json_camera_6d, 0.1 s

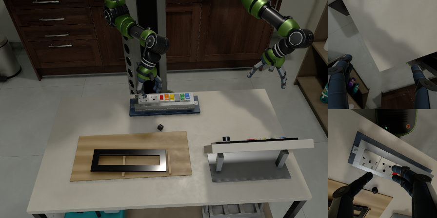R -60 -77 1264, 11 67 74, 82 -48 31, 42, tips 0 -30 146, 12 29 147, -12 29 147. L 450 -129 1230, 2 69 72, -90 -30 32, 126, tips 0 75 145, 12 -74 147, -12 -74 147. Base. Camera 1762, -2 -70 -72
{"right": {"position": [-0.060, -0.077, 1.264], "rotation": [-0.559, -0.571, 0.601, 0.822, -0.477, 0.311], "gripper": 0.042, "thumb": [0.000, -0.030, 0.146], "index": [0.012, 0.029, 0.147], "middle": [-0.012, 0.029, 0.147]}, "left": {"position": [0.450, -0.129, 1.230], "rotation": [-0.435, 0.655, -0.618, -0.900, -0.299, 0.316], "gripper": 0.126, "thumb": [0.000, 0.075, 0.145], "index": [0.012, -0.074, 0.147], "middle": [-0.012, -0.074, 0.147]}, "base": [0.000, 0.000, 0.000]}

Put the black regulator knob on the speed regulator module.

{"right": {"position": [-0.040, -0.022, 1.229], "rotation": [-0.670, -0.481, 0.565, 0.740, -0.495, 0.455], "gripper": 0.043, "thumb": [0.000, -0.031, 0.146], "index": [0.012, 0.029, 0.147], "middle": [-0.012, 0.030, 0.147]}, "left": {"position": [0.451, -0.130, 1.231], "rotation": [-0.435, 0.654, -0.619, -0.900, -0.300, 0.316], "gripper": 0.126, "thumb": [0.000, 0.075, 0.145], "index": [0.012, -0.074, 0.147], "middle": [-0.012, -0.074, 0.147]}, "base": [0.000, 0.000, 0.000]}
